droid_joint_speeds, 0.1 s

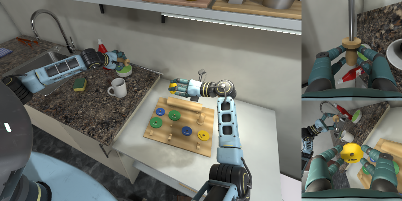R joints 49 28 -25 74 -82 76 -94, 611 -108 226, 22 90 -38, 48 -44 -76, 42, tips 19 -28 131, 19 30 131, -19 30 131, -19 -28 131. L joints 82 49 -79 90 -132 48 -135, 708 223 246, 84 -12 -53, -53 7 -85, 17, tips 19 16 130, 19 -17 131, -19 -20 131, -19 18 131. Torso joints 734. Base. Camera 92 -195 705, 63 26 -74, 35 -94 -3

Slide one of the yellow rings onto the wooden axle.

[0.02, -0.35, 0.25, -0.39, 0.35, -0.11, -0.65, 0.76, 0.000, 0.000, 0.000, 0.000, 0.000, 0.000, 0.000, 0.000, 0.000, 0.000, 0.000, 0.000, 0.00, 0.00, 0.00, 0.01, 0.00, 0.00, 0.00, 0.98, 0.000, 0.000, 0.000, 0.000, 0.000, 0.000, 0.000, 0.000, 0.000, 0.000, 0.000, 0.000, 0.000, 0.000, 0.000, 0.00]
